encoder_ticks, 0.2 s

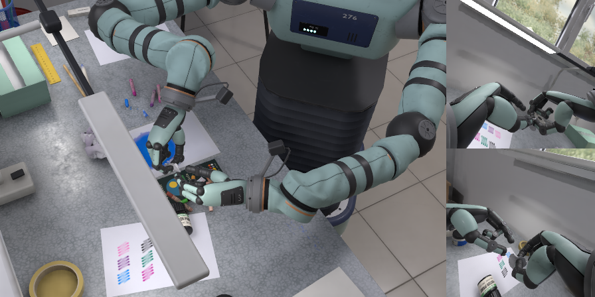R joints 81 68 -41 113 77 -103 124, 650 -211 158, 31 26 -92, 87 -47 16, 0, tips 13 33 90, 16 42 92, 5 38 52. L joints 94 16 -45 48 141 -46 16, 664 -179 182, -44 -87 -24, -86 48 -16, 6, tips 13 -26 105, 13 -52 105, 5 -37 63. Torso joints 92. Camera 1223 18 963, -62 -15 -77, -28 96 4
2973,2818,1585,3337,2927,880,3458,0,13,33,90,16,42,92,5,38,52,3120,2235,1540,2590,3653,1525,2234,6,13,-26,105,13,-52,105,5,-37,63,92

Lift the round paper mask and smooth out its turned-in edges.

2972,2819,1585,3337,2927,880,3458,0,18,51,78,20,25,78,5,38,52,3124,2225,1542,2577,3652,1524,2229,6,13,-26,105,13,-53,106,5,-37,63,92
